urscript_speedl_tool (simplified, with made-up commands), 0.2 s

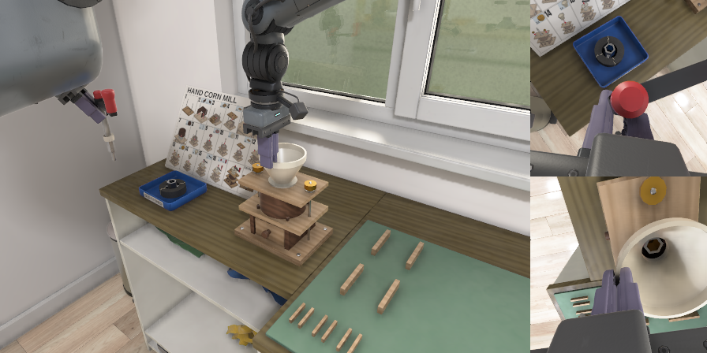R -4 358 713, 0 100 0, 62 0 79, 5. L -438 322 929, 57 82 7, 12 0 -99, 15. Base. Camera 1366, -1 49 87, 100 3 0

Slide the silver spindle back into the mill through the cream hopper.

right: speedl(in_tool([0.002, 0.000, 0.001, 0.00, 0.00, 0.00]), a=5)
right: rq_move(255)
left: speedl(in_tool([0.014, 0.008, 0.004, 0.00, 0.00, 0.00]), a=5)
left: rq_move(255)
set_base([0.000, 0.000, 0.00])
